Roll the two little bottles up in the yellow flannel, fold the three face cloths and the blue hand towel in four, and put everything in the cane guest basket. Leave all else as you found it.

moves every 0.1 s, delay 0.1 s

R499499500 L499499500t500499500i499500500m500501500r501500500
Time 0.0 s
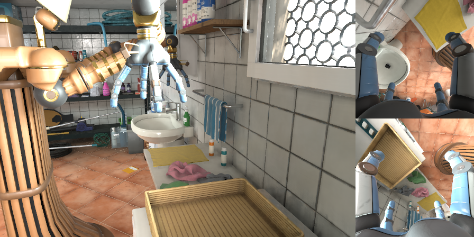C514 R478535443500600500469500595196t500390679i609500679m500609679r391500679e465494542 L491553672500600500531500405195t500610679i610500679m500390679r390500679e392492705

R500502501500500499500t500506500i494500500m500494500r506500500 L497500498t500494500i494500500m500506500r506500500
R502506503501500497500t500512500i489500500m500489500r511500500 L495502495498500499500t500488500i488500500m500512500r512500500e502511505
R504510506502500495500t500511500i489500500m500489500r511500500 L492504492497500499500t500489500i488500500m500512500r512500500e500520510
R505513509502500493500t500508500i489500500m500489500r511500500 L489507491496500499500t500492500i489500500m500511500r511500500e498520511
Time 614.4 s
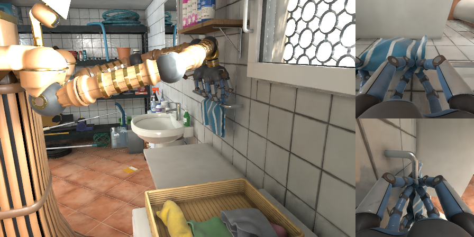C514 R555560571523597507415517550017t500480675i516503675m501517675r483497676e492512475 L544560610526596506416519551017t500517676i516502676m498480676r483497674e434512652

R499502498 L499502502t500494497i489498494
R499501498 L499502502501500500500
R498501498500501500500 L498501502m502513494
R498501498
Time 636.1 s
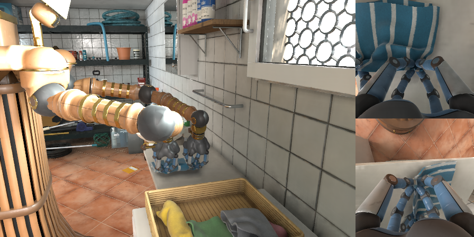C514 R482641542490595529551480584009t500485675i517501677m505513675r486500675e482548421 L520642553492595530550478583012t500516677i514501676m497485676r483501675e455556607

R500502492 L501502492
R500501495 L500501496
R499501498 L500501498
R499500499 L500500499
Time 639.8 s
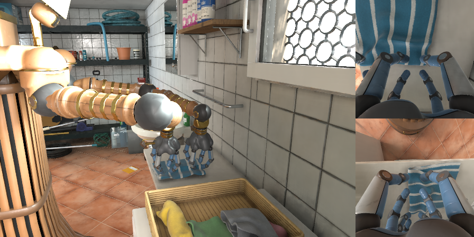C514 R483632534493598517550488586047t500467679i533500679m500533679r467500679e483536422 L524633545496598518550486586046t500533679i533500678m500467678r467500679e455553609

R494476509491500497500e513473531 L498476510491500498500e495493527
R493478512491500497500e513475536 L497477513491500498500
R493480515492500498500e511479533 L497480515492500498500
R494483515493500499500 L496484515493500499500
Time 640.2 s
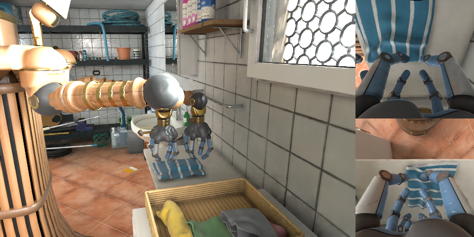C514 R481623538497600505550497587047t500467679i533500679m500533679r467500679e488524435 L523623550500600505550496587046t500533679i533500678m500467678r467500679e452550623

R495487512495500499500 L497488512495500500500
R496492508497500499500 L498491509497500500500
R498496504 L498495504
hold
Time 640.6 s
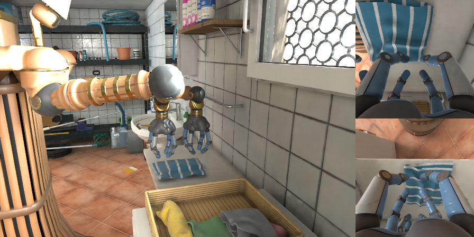C514 R480619542498600500550501587047t500467679i533500679m500533679r467500679e490521442 L523619553500600500550500587046t500533679i533500678m500467678r467500679e450550629

R499499500
hold
R498500501 L499500502
R498501507 L499501508
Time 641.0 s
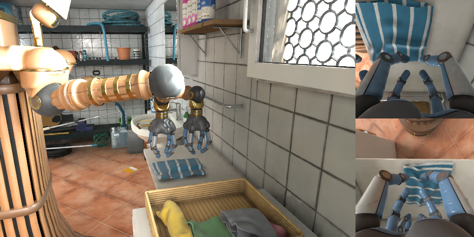C514 R480619542498600500550501587047t500467679i533500679m500533679r467500679e490521442 L523619553500600500550500587046t500533679i533500678m500467678r467500679e450551629

R498503515 L498503515
R498506523 L498506522
R497508528e508509530 L499508528e492503517
R496511530e507508534 L499510531
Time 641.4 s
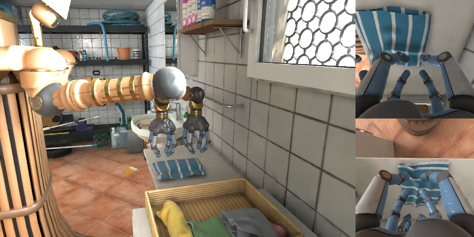C514 R479622551498600499550501587047t500467679i533500679m500533679r467500679e492524452 L523622562500600500550500587046t500533679i533500678m500467678r467500679e447552635

R496512530 L498511531
R496513528 L497513528
R496513525 L497513526
R495515522 L497515524
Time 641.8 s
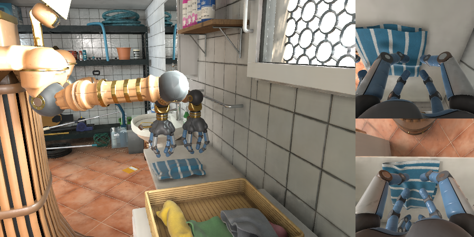C514 R478628563498600499550502587047t500467679i533500679m500533679r467500679e495529465 L522628575500600500550500587046t500533679i533500678m500467678r467500679e442555643

R495517521 L497517521
R495519519e501514523 L497518519e493509508
R495519516 L497518517e493509507
R497516511 L497516512e495509504
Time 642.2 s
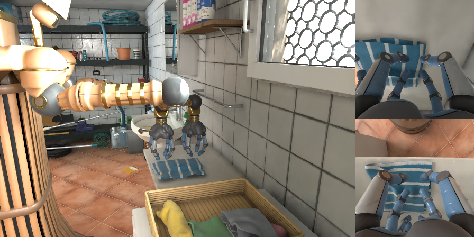C514 R476636572498600499550502587047t500467679i533500679m500533679r467500679e495534475 L521636584500600500550500587046t500533679i533500678m500467678r467500679e439559648

R498514506 L498514506e498508500
R498512502 L499512502e499508498
R499510500 L499511500e500507497
R499509500 L499509500e500506497
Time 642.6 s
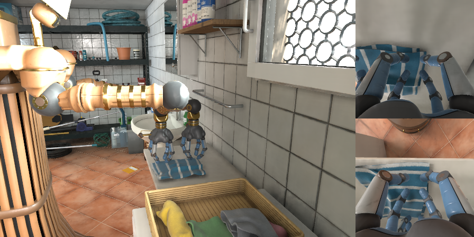C514 R476642573498600499550501587047t500467679i533500679m500533679r467500679e495538477 L521642586500600500550500587046t500533679i533500678m500467678r467500679e438562648

R498508500 L499508500e500505497
R498507499 L499506500
R499504499 L499504499
R500502500 L499502499
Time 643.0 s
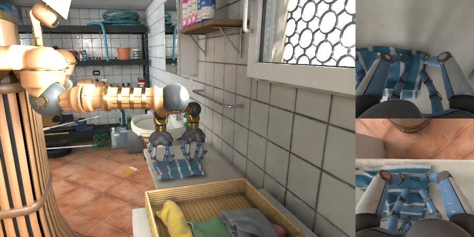C514 R476646573498600500550501587047t500467679i533500679m500533679r467500679e495540477 L521645586500600500550500587046t500533679i533500678m500467678r467500679e437564648

R500501500 L499501500
L499500500
Rr500501500 Li500500501m500500501
hold
Rm500501501
Lm501500500
Rr500500501
hold
Li500499500
Rt500501500m499501500r500501500
L498500497
